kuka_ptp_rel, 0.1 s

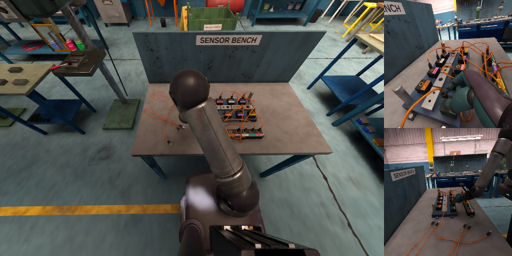R joints -38 47 -14 107 99 -46 25, 584 70 102, 71 -2 -70, 1 -100 4, 3, tips 13 33 125, 17 58 127, 6 45 63, -10 42 56, -22 42 51. Torso joints 752. Base. Head 0 57. Camera 12 155 763, 54 0 -84, 0 -100 0

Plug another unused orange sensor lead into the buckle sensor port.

PTP_REL {A1 -0.28, A2 -0.20, A3 -0.77, A4 0.56, A5 -0.91, A6 1.62, A7 2.10}
GRIP(0.0)
